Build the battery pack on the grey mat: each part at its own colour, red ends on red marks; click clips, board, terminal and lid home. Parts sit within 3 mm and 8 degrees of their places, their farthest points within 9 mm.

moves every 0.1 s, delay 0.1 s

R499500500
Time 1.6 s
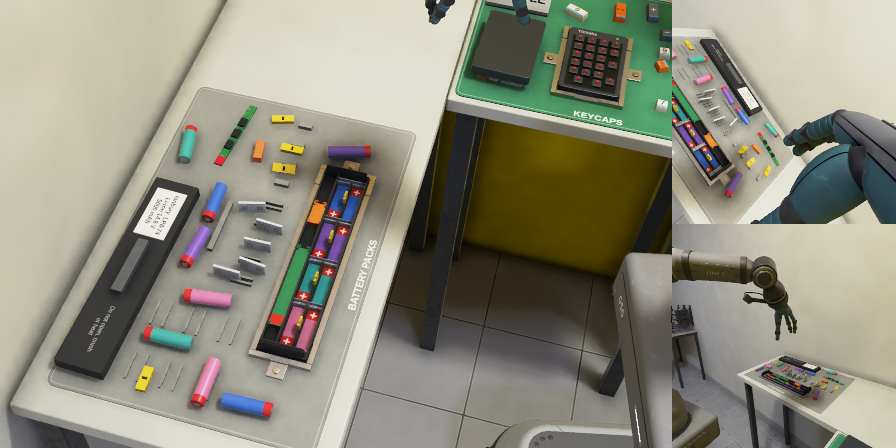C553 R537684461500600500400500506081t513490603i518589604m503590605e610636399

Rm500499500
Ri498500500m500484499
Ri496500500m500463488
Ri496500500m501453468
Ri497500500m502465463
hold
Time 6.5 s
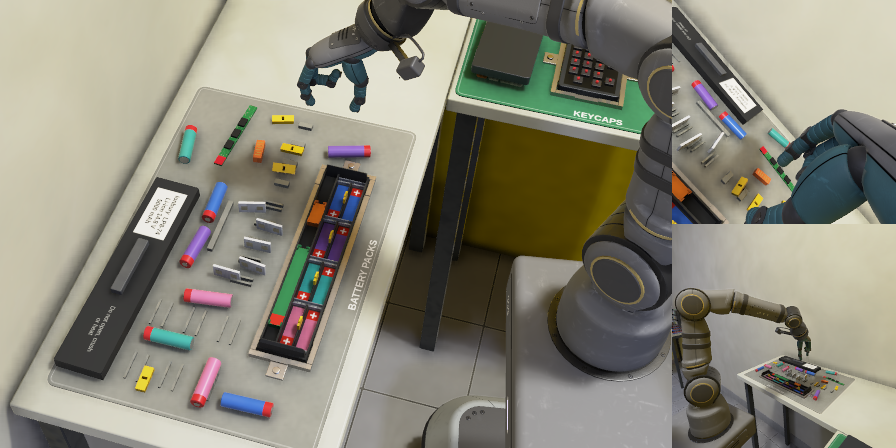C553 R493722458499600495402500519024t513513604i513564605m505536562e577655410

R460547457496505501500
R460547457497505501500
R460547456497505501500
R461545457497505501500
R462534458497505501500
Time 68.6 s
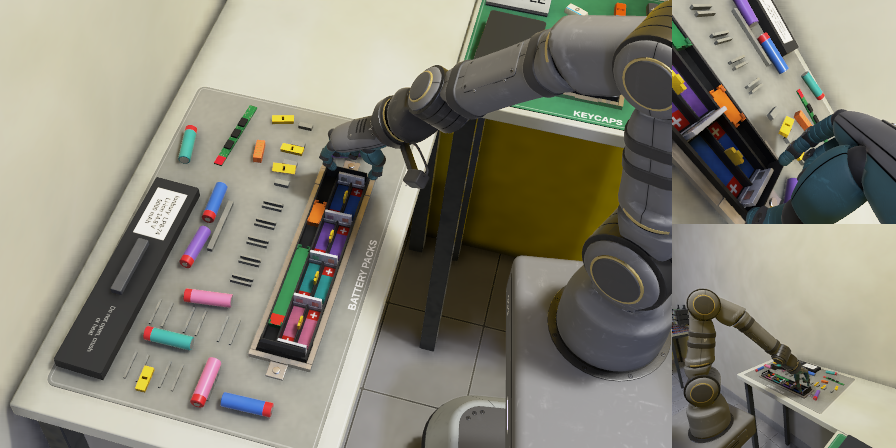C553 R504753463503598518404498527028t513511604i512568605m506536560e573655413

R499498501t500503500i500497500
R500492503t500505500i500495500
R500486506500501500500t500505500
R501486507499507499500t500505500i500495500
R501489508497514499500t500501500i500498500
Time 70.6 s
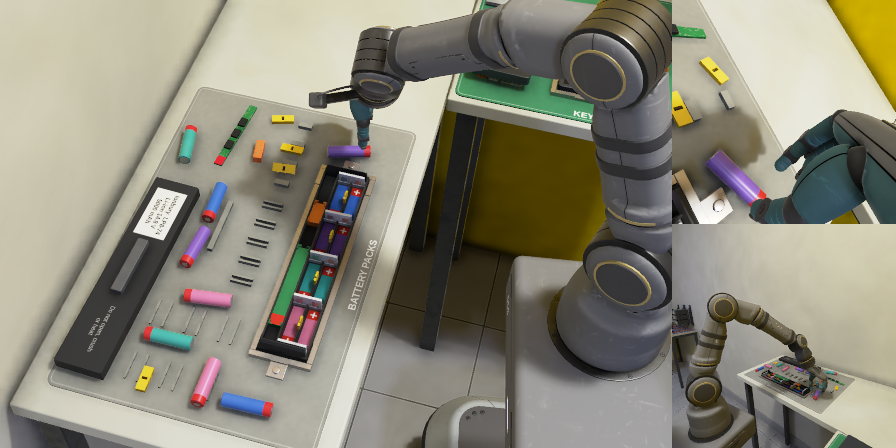C553 R507751479500599484498516599018t513518605i513560606m506536562e563659420

R500500500
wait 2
R500511498t500504500i500497500
R500521496t500507500i500494500
R500524496i500494500
R500519497t500506500i500494500
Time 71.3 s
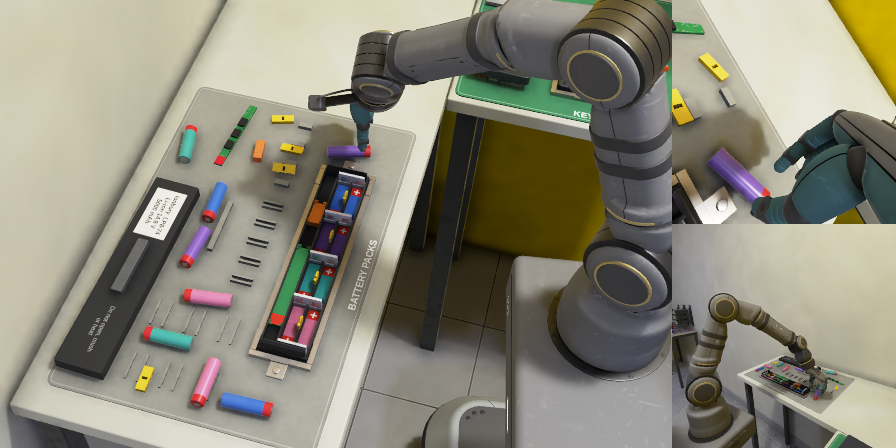C553 R507755478500599484498516599012t513522605i513557606m506536562e561660421

R500511498t500506500i500494500
Rt500505500i500494500
Rt500502499i500497499
Rt500506498i501493498m500500499
Rt501511496i502488496m500500497
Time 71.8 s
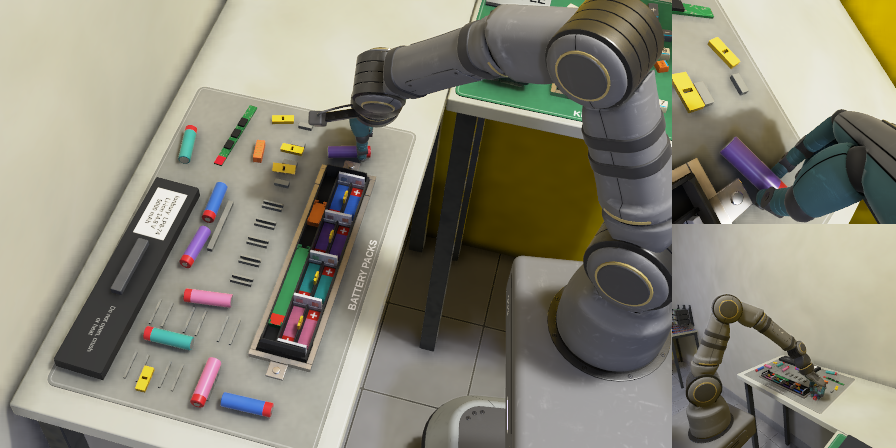C553 R507758477500599484498516599005t513526605i513552606m506536562e560660421

Rt501515495i502486495
Rm500500497
Rt501513496m500500497
hold
Rm500500497
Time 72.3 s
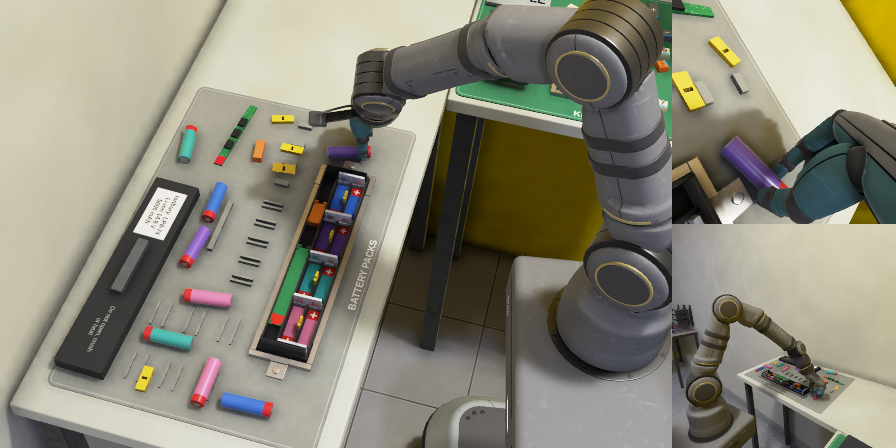C553 R507758477500599484498516599004t513528604i513551606m506537558e560660421

R500500500
R500494500
R499487500500497499500m500500498
R498478495502484499500
R496473488504469499500
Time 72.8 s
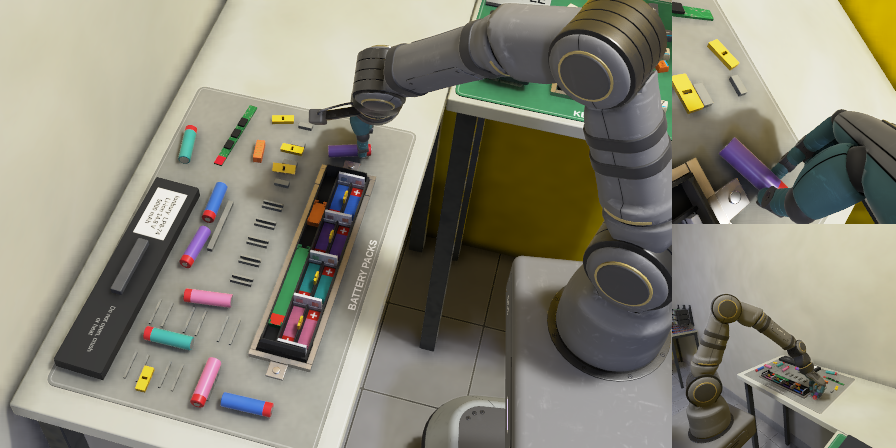C553 R507755477501599484495516599004t513527604i513551606m506537555e561659420

R494475470506457500500m500501498
R491480453506451500500
R487487435507449501500
R486494427506448502500
R487499431506448503500
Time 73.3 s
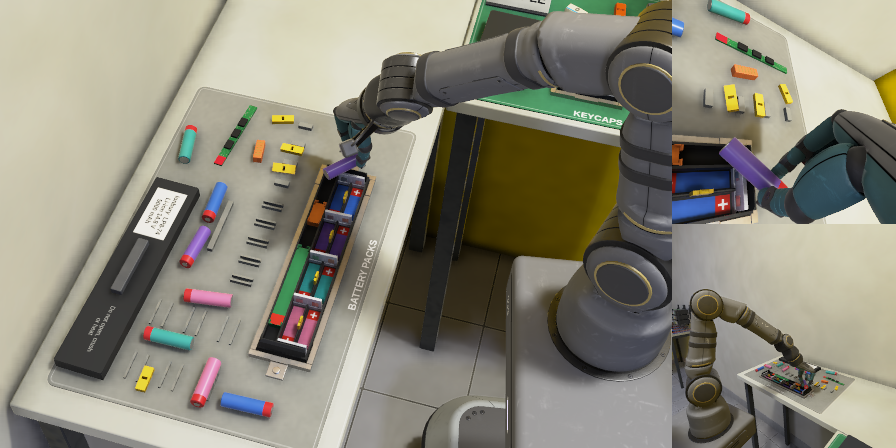C553 R503748460507600495438508578004t513527604i513551606m506538553e574655410

R490503440505449504500
R493507457504456504500
R495509471503463504500
R496509484503474503500
hold
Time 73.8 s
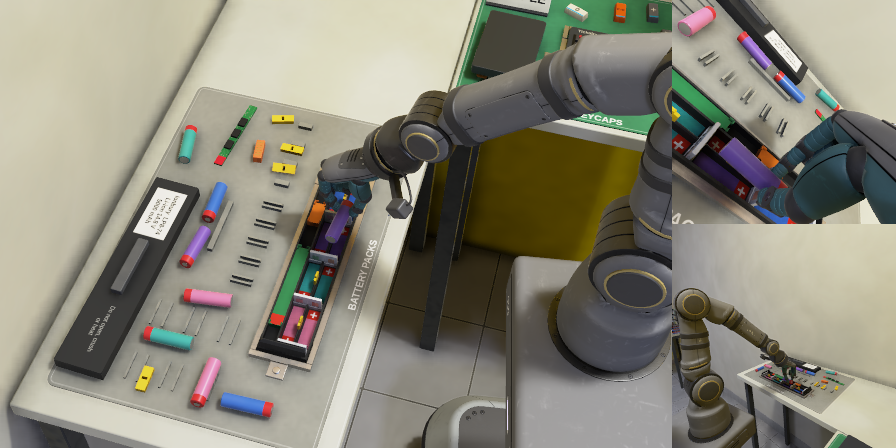C553 R500751443503600504406501533004t513527604i513551606m506538553e580654408

hold
hold
hold
hold
hold
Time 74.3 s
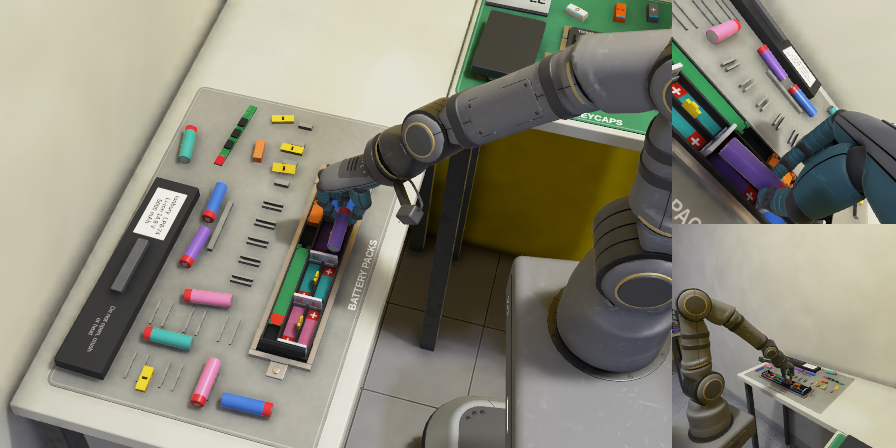C553 R500751442502600505404500527004t513527604i513551606m506538553e580654409

R500501500
R500505500
R500510500501501500500
R499512500
R500512500502501500500
R499508499502500500500
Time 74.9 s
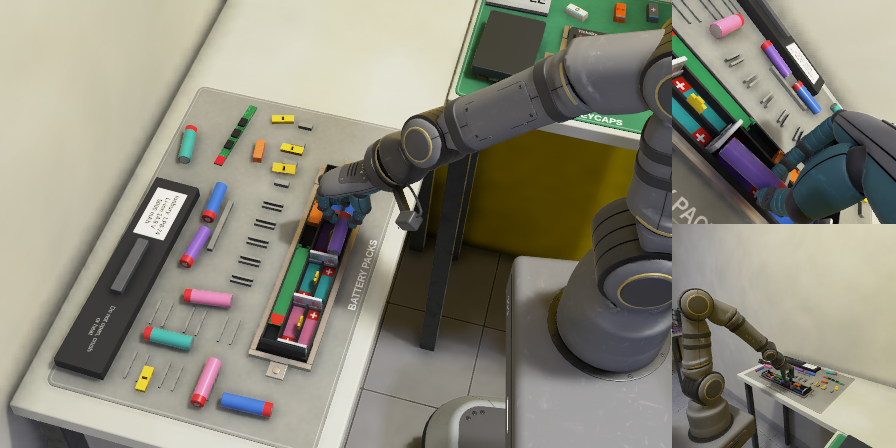C553 R500754442502600506404500528004t513527604i513551606m506538553e577655410

R499505498
R500504499498500500500
R500504500495500501500
R500504502492500502500
R499503502492500503500
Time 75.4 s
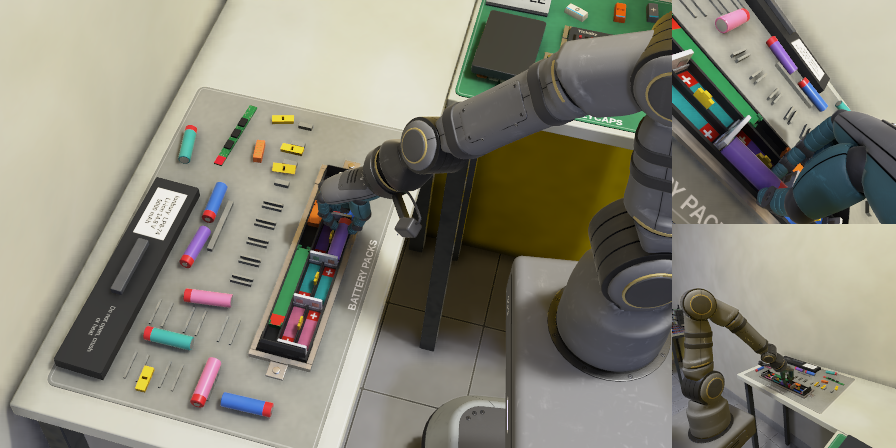C553 R500756442502600503404501528004t513527604i513551606m506538553e575655410

R499502502
hold
hold
hold
hold
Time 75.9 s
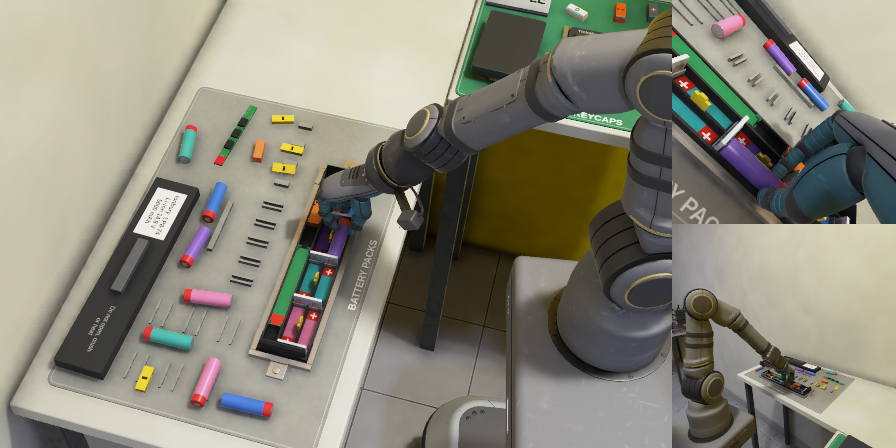C553 R500757442499600499404500528004t513527605i513550605m506538553e574655410

hold
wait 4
R499500500t501508498i502492498
Rt500501500i500499500
Rt500499500i500501500
Rt500499500i500501500
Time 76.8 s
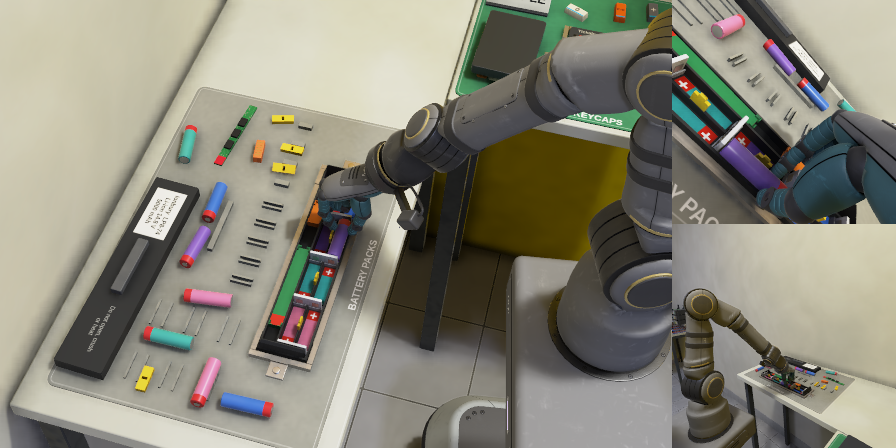C553 R500757442499600499404500528007t513526605i513552606m506538553e574655410

Rt500498500i500502500
Rt500498500i499503500
Rt500493499i499508499m500499502
Rt501491499m500500504
Rt500493500i500505500m500498505
Rt500498500m499499506
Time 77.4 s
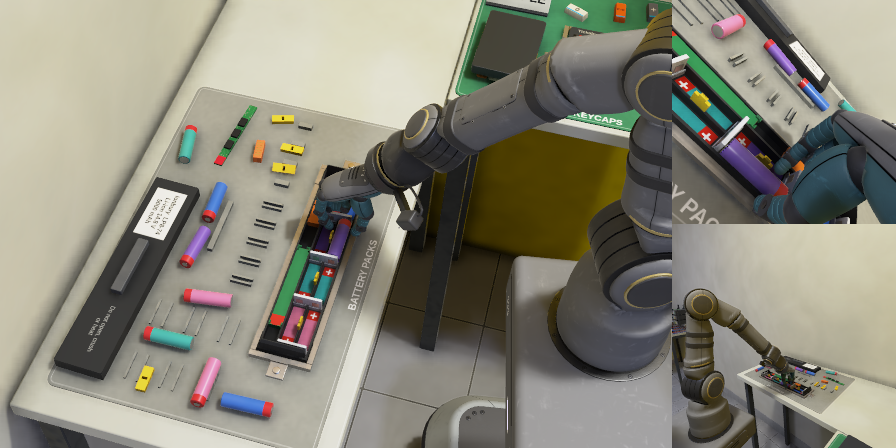C553 R500757442499600499404500528018t513518604i512559605m506537555e574655410

Rm499500505
Rm500501504
R500496500t500501500m500500502
R499488500m500500501
R495480499m500500501
